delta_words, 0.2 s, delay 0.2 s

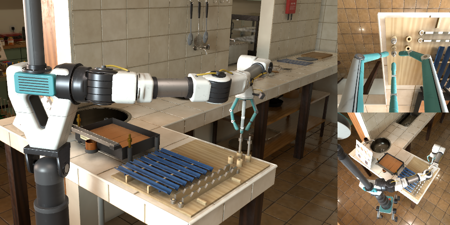R 340 592 1612, 0 100 0, -95 0 -31, 35, tips 0 -24 200, 21 12 200, -21 12 199. Base. Camera 743, 1 31 95, 100 -2 0

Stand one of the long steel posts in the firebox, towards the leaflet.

R down 9 away 1 tipaway 0 open 1t500500500i499500500m500500500 B500500500
